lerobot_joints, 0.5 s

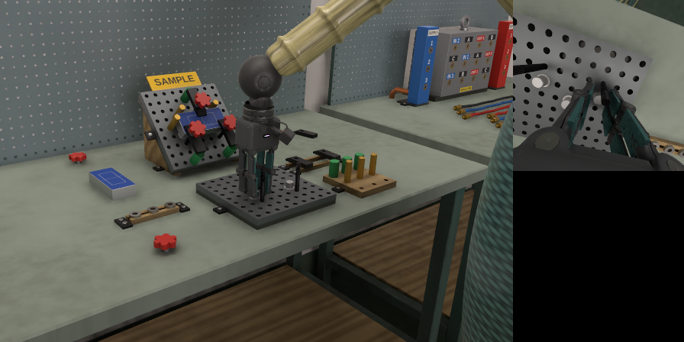R joints 135 -7 51 98 -40 -52 61, 614 236 54, 2 0 -100, -17 98 0, 26. Torso joints 486. Base. Camera -300 753 489, 81 -46 -36, -48 -88 3
{"j1.pos": 134.6, "j2.pos": -7.1, "j3.pos": 50.6, "j4.pos": 98.2, "j5.pos": -40.1, "j6.pos": -51.7, "j7.pos": 60.7, "grip.pos": 23, "t1.pos": 486.2, "forward.pos": 0.0, "left.pos": 0.0, "turn_left.pos": 0.0}

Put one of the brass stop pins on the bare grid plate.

{"j1.pos": 138.9, "j2.pos": -2.7, "j3.pos": 54.5, "j4.pos": 97.1, "j5.pos": -37.6, "j6.pos": -59.5, "j7.pos": 58.3, "grip.pos": 23, "t1.pos": 486.3, "forward.pos": 0.0, "left.pos": 0.0, "turn_left.pos": 0.0}
